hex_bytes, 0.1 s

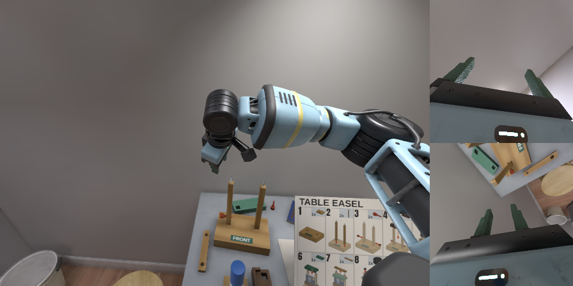R 13 302 449, 0 90 44, -48 39 -79, 40. L -554 -120 389, -26 2 97, -91 33 -25, 110. Base. Camera 656, 0 46 89, 100 0 0

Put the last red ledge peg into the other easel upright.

800800800800800800A3C8008008008008008000008007E5800
